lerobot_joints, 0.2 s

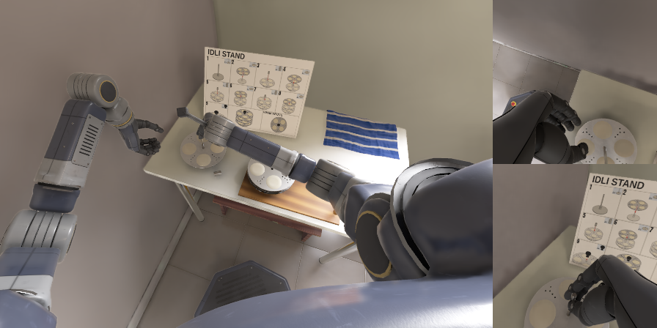R joints 20 42 -67 79 5 -61 93, 618 -25 130, 26 45 -85, 87 -50 0, 0, tips 10 39 123, 22 49 125, 4 54 125, -13 47 122, -28 49 109. L joints 20 57 -49 70 45 -101 139, 598 109 195, 28 -65 -70, 20 -68 71, 26, tips 15 -26 125, 21 -68 125, 4 -67 125, -13 -68 121, -28 -70 109. Torso joints 643. Base. Camera 102 -22 709, 50 -17 -85, -32 -95 0
{"right_j1.pos": 19.9, "right_j2.pos": 41.5, "right_j3.pos": -66.8, "right_j4.pos": 78.6, "right_j5.pos": 5.1, "right_j6.pos": -61.0, "right_j7.pos": 92.8, "right_grip.pos": 0, "right_thumb_x.pos": 9.6, "right_thumb_y.pos": 39.0, "right_thumb_z.pos": 123.5, "right_index_x.pos": 21.8, "right_index_y.pos": 48.9, "right_index_z.pos": 125.2, "right_middle_x.pos": 4.4, "right_middle_y.pos": 54.1, "right_middle_z.pos": 125.1, "right_ring_x.pos": -12.7, "right_ring_y.pos": 46.6, "right_ring_z.pos": 121.9, "right_little_x.pos": -27.8, "right_little_y.pos": 49.3, "right_little_z.pos": 109.4, "left_j1.pos": 19.7, "left_j2.pos": 57.3, "left_j3.pos": -49.0, "left_j4.pos": 69.6, "left_j5.pos": 45.0, "left_j6.pos": -100.5, "left_j7.pos": 139.0, "left_grip.pos": 27, "left_thumb_x.pos": 15.1, "left_thumb_y.pos": -26.0, "left_thumb_z.pos": 124.6, "left_index_x.pos": 20.5, "left_index_y.pos": -67.5, "left_index_z.pos": 125.3, "left_middle_x.pos": 4.1, "left_middle_y.pos": -67.1, "left_middle_z.pos": 125.4, "left_ring_x.pos": -12.5, "left_ring_y.pos": -68.3, "left_ring_z.pos": 121.2, "left_little_x.pos": -27.7, "left_little_y.pos": -69.8, "left_little_z.pos": 109.2, "t1.pos": 642.7, "forward.pos": 0.0, "left.pos": 0.0, "turn_left.pos": 0.0}

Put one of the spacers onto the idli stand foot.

{"right_j1.pos": 19.4, "right_j2.pos": 44.7, "right_j3.pos": -66.0, "right_j4.pos": 73.6, "right_j5.pos": 8.3, "right_j6.pos": -57.5, "right_j7.pos": 91.3, "right_grip.pos": 0, "right_thumb_x.pos": 21.8, "right_thumb_y.pos": 68.9, "right_thumb_z.pos": 109.5, "right_index_x.pos": 18.9, "right_index_y.pos": 32.9, "right_index_z.pos": 117.8, "right_middle_x.pos": 4.7, "right_middle_y.pos": 43.8, "right_middle_z.pos": 119.4, "right_ring_x.pos": -12.7, "right_ring_y.pos": 46.5, "right_ring_z.pos": 121.9, "right_little_x.pos": -27.7, "right_little_y.pos": 49.2, "right_little_z.pos": 109.4, "left_j1.pos": 14.8, "left_j2.pos": 62.6, "left_j3.pos": -49.2, "left_j4.pos": 60.3, "left_j5.pos": 45.2, "left_j6.pos": -98.8, "left_j7.pos": 134.9, "left_grip.pos": 27, "left_thumb_x.pos": 15.2, "left_thumb_y.pos": -26.1, "left_thumb_z.pos": 124.6, "left_index_x.pos": 20.5, "left_index_y.pos": -67.6, "left_index_z.pos": 125.2, "left_middle_x.pos": 4.1, "left_middle_y.pos": -67.0, "left_middle_z.pos": 125.4, "left_ring_x.pos": -12.5, "left_ring_y.pos": -67.8, "left_ring_z.pos": 121.7, "left_little_x.pos": -27.7, "left_little_y.pos": -69.4, "left_little_z.pos": 109.3, "t1.pos": 643.7, "forward.pos": 0.0, "left.pos": 0.0, "turn_left.pos": 0.0}
